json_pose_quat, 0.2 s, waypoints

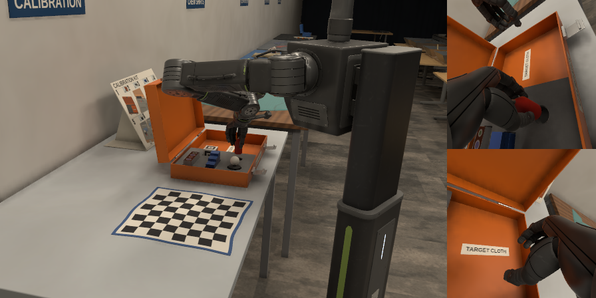R 520 -157 951, 0 0 -100, 100 -5 0, 46, tips 13 10 105, 18 68 105, 3 69 105, -10 69 102, -23 70 92. L 415 -22 900, 0 0 -100, -87 49 -1, 21, tips 13 -24 104, 18 -57 105, 3 -58 105, -10 -52 102, -23 -54 91. Base. Camera -587 1124 1402, 65 -69 -32, -72 -69 4
{"right": {"position": [0.520, -0.157, 0.951], "rotation": [0.000, -0.723, -0.691, 0.000], "gripper": 0.046, "thumb": [0.013, 0.010, 0.105], "index": [0.018, 0.068, 0.105], "middle": [0.003, 0.069, 0.105], "ring": [-0.010, 0.069, 0.102], "little": [-0.023, 0.070, 0.092]}, "left": {"position": [0.415, -0.022, 0.900], "rotation": [0.000, -0.505, 0.863, -0.003], "gripper": 0.021, "thumb": [0.013, -0.024, 0.104], "index": [0.018, -0.057, 0.105], "middle": [0.003, -0.058, 0.105], "ring": [-0.010, -0.052, 0.102], "little": [-0.023, -0.054, 0.091]}, "base": [0.000, 0.000, 0.000]}

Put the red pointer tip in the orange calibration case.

{"right": {"position": [0.527, -0.151, 0.947], "thumb": [0.012, 0.010, 0.105], "index": [0.018, 0.069, 0.105], "middle": [0.003, 0.068, 0.105]}, "left": {"position": [0.414, -0.023, 0.890], "gripper": 0.006, "thumb": [0.014, -0.038, 0.099], "index": [0.017, -0.046, 0.102], "middle": [0.003, -0.052, 0.103]}}
